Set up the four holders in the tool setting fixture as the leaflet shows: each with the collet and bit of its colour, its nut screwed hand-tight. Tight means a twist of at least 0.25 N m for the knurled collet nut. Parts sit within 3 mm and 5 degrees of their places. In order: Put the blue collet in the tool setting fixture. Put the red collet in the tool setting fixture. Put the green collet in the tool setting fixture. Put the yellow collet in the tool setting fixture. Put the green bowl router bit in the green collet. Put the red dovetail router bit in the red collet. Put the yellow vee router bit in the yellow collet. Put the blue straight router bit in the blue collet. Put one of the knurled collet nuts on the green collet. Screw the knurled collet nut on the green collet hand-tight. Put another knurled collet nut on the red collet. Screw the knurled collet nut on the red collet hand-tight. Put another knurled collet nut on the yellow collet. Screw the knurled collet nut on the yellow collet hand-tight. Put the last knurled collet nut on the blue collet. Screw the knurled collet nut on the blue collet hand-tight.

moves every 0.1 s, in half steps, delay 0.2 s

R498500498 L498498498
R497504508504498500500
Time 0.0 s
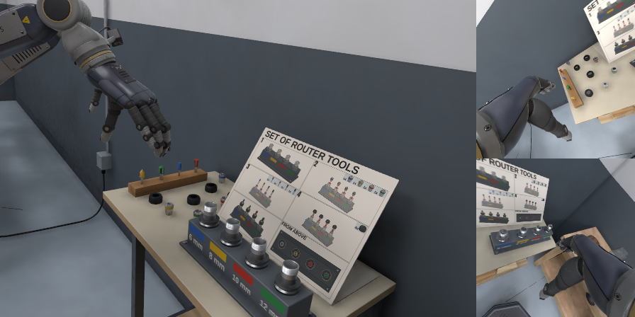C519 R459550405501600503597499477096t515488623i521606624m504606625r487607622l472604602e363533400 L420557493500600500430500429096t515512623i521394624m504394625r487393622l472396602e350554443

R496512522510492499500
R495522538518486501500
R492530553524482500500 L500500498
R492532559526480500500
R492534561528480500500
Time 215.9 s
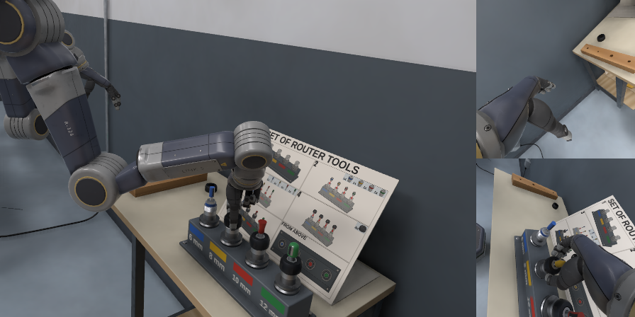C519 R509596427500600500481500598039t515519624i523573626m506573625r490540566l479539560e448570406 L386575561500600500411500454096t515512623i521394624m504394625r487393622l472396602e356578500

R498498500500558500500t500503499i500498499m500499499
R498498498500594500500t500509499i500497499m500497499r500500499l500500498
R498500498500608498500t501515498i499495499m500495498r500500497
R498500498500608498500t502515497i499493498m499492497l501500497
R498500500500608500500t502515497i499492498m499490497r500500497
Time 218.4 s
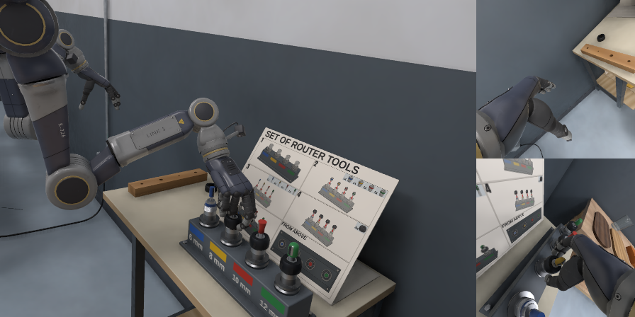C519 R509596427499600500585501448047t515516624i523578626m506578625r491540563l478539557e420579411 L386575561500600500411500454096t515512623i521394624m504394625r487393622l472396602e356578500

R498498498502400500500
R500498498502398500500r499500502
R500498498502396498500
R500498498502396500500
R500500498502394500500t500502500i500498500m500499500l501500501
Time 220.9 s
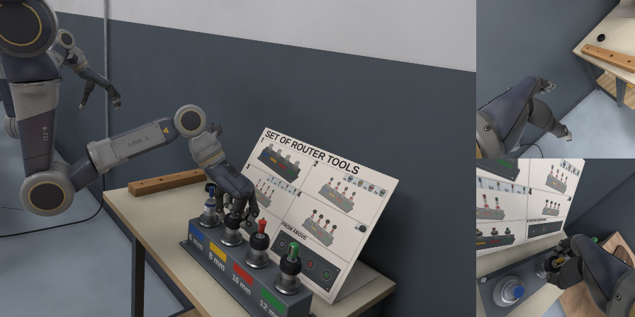C519 R509597427500600501589500454034t517522624i524571625m507572625r490541558l478540553e421579412 L386575561500600500411500454096t515512623i521394624m504394625r487393622l472396602e356578500

R498498500500610502500t500501500i500499500m501500500r500499501l500499501
R496498500498588502500t500499500i501501500m501502500
R496498500498546502500t500498500i500503500m500503500r500500501
R496498500500494502500t500496500i500504500m500503500
R496498498500438502500t500496500i500504500m500503500
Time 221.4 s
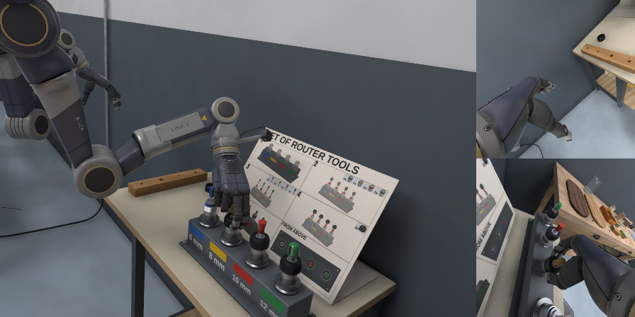C519 R509597427501600500518500402038t516520624i525572626m507574625r490540558l478540552e437573424 L386575561500600500411500454096t515512623i521394624m504394625r487393622l472396602e356578500

R498500498500402500500
R498500498500392500500i500502500r500500503l501499503
R498498498500392500500t499499500r500500504
R498500500502392500500i499501500r500499504
R500500500502394500500r500500502l500500502
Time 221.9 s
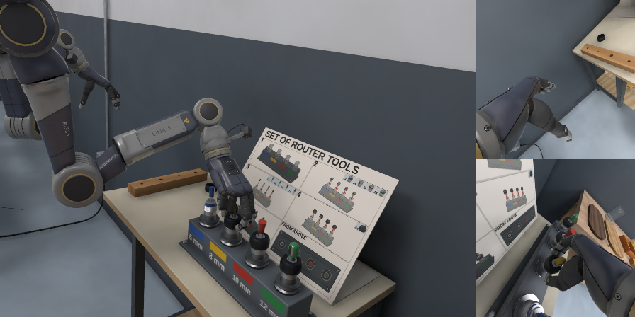C519 R509597427500600500578500437046t516516624i524577626m507577625r490540560l478539554e422579412 L386575561500600500411500454096t515512623i521394624m504394625r487393622l472396602e356578500

R500498498500398498500r500500502
R500498498502400498500m499501500r500500502l500500502
R500500498502398500500r500500502
R500498498502396500500t500505500i500495500m500495500r500500503l501500503
R500498498502394500500m500495500
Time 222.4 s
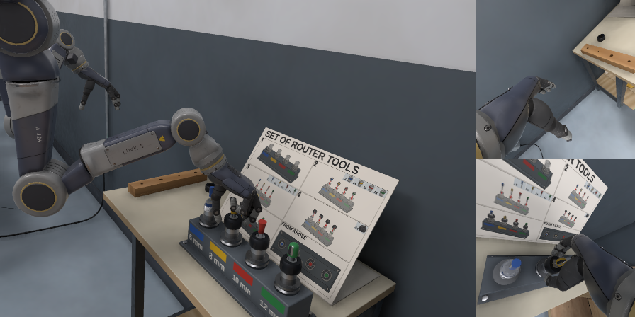C519 R509597427500600499596501529047t515516624i524578626m506578625r490540564l478539557e417579409 L386575561500600500411500454096t515512623i521394624m504394625r487393622l472396602e356578500

R500498498502404500500t500505500i500494500m500495500
R500498498502442500500t500504500i500494500m500495500
R500496498502480500500t499499500i500494500m500495500
Rt499501500i500498500m500499500
R496498498t500507499i500496499m500498499r500500499l500500499
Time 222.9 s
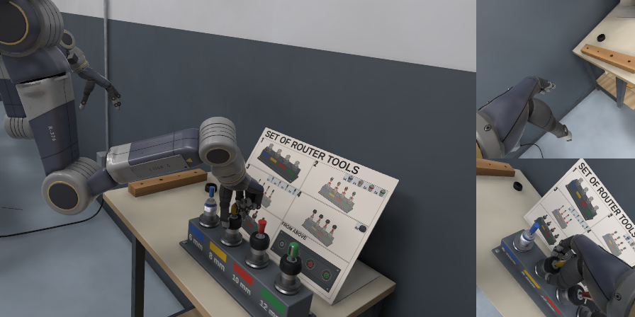C519 R509597427501600500550500587037t516519625i524571626m506572626r490540566l479539560e430577409 L386575561500600500411500454096t515512623i521394624m504394625r487393622l472396602e356578500

R496500498500510500500t501514497i499494498m500495498r500500497l500500497
R498500498500548502500t502521495i499490497m500491496
R498500500500586502500t502523494i498488497m500489496r500500497l501500497
R498498500498602500500t503523494i498487497m500488496r500500497l501501497
R496498500498602498500r500500497
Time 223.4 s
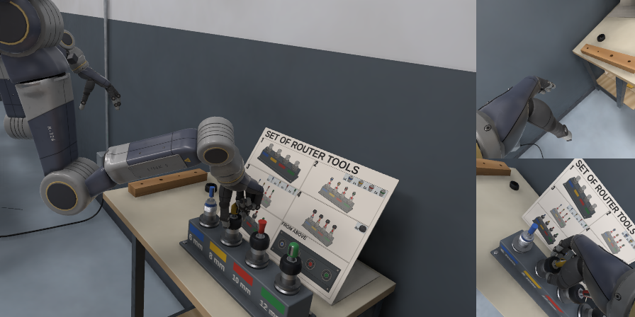C519 R509597427499600500569500572034t515522624i524570625m506571625r490540564l479539557e423579409 L386575561500600500411500454096t515512623i521394624m504394625r487393622l472396602e356578500

R498498500500600498500r500500497l500500498
R498498498500600500500r500500497l500500498
R496500498500602500500
R496500500498604500500
R496498498498604500500t505522494r499501498l500501499
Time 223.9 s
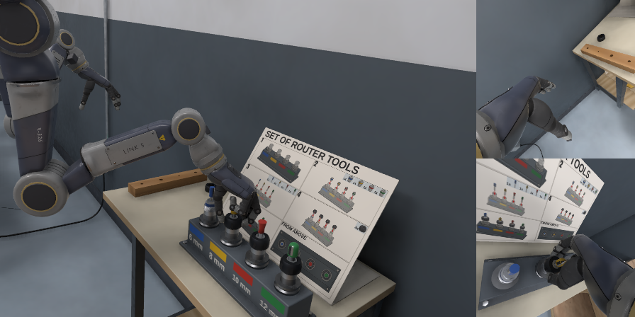C519 R509597427500600501599500485034t515522624i524571626m507571625r491540559l479540553e417579409 L386575561500600500411500454096t515512623i521394624m504394625r487393622l472396602e356578500

R498498498498598500500t511522495i497487497m498486496
R496498498498562500500t515522495m498485495l500501499
R494498496498524502500
Rt516522495r500502499l500501499
hold
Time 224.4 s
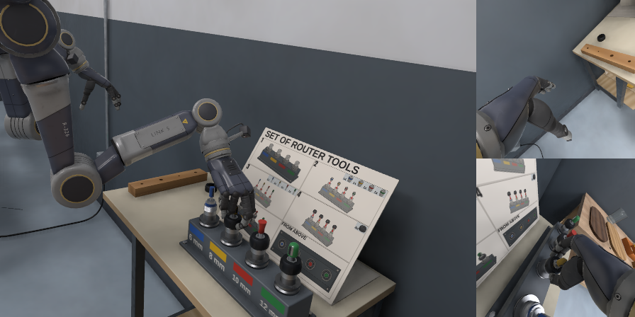C519 R510597428501600500563499422032t508523623i525569626m506573626r490540557l479541552e427577416 L386575561500600500411500454096t515512623i521394624m504394625r487393622l472396602e356578500

R496498498500500500500t517522494i496487496
hold
hold
hold
R498500500500500500500t515523494m499487496r500501499
